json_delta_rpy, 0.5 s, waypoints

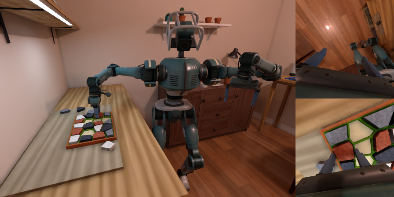R 159 -555 45, 0 -1 -100, 99 11 0, 60. L 357 223 186, -1 0 -100, -50 -87 0, 110. Base. Camera 1005 -291 462, -93 6 -36, 7 100 -1

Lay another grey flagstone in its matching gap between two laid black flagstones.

{"right": {"position": {"x": -0.8, "y": -1.5, "z": 14.5}}, "left": {"position": {"x": 0.2, "y": -0.4, "z": 0.0}}, "base": {"forward": 0.1, "left": -0.1, "turn_left": 0.0}}
